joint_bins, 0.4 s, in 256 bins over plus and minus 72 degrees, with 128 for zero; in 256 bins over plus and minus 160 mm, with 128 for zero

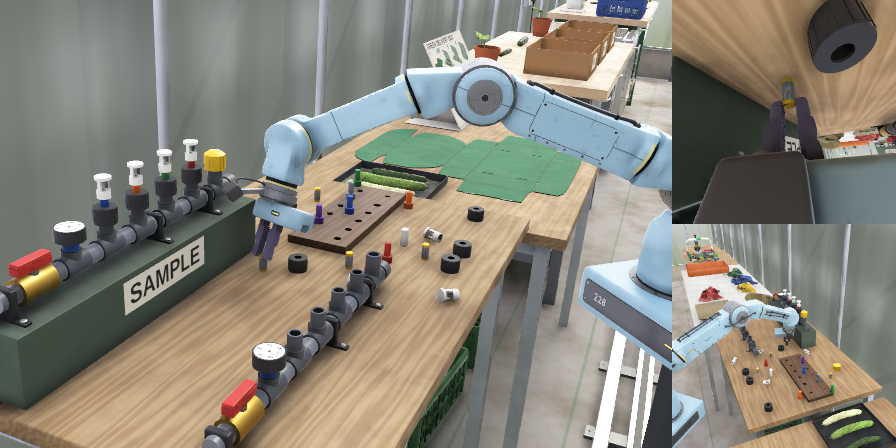R joints 26 65 1 52 8 61 94, 748 -263 38, 35 21 -91, -51 86 0, 12. Torso joints 512. Base. Camera 1078 882 571, -35 -86 -37, -93 36 5

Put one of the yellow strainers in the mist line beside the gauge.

126 123 126 128 126 133 130 33 128 128 128 128
